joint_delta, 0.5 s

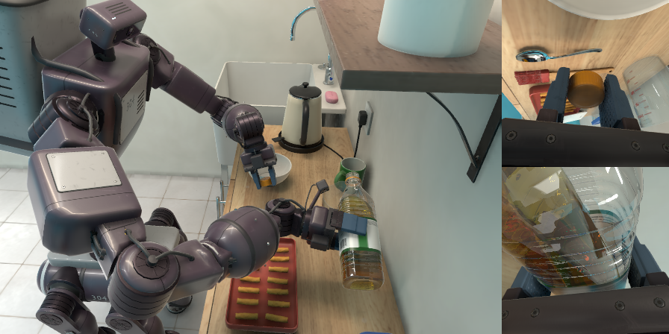R joints 59 62 -63 104 -23 -67 -150, 753 -291 177, 98 -20 -5, -1 -30 95, 76. L joints 51 29 -45 117 -141 90 162, 545 -5 96, 32 -33 -89, 95 6 31, 36. Torso joints 199. Camera 566 -884 761, -6 82 -57, 100 8 0

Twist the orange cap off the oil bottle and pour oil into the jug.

R514514483505493492450490 L499500500500500500500465
